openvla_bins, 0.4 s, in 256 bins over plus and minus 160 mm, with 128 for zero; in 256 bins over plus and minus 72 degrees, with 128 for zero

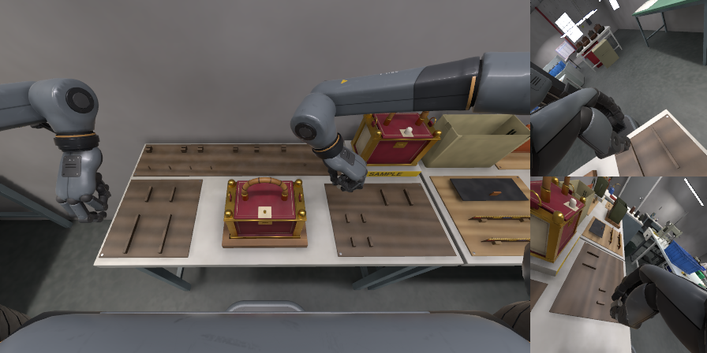R 198 16 571, 1 58 82, 94 27 -21, 7, tips 17 35 123, 25 60 124, 6 58 124, -14 43 56. L -370 61 487, -1 57 82, -1 -82 57, 32, tips 17 -23 123, 26 -71 125, 6 -71 125, -13 -41 66. Base. Head 0 55. Camera 1405, 0 -57 -82

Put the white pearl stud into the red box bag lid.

88 100 61 127 124 120 0 128 124 129 128 130 129 128 130 129 128 128 128 128 128 128 128 128 128 83 128 128 128 128 128 128 128 128 128 128 128 128 128 128 128 128 128
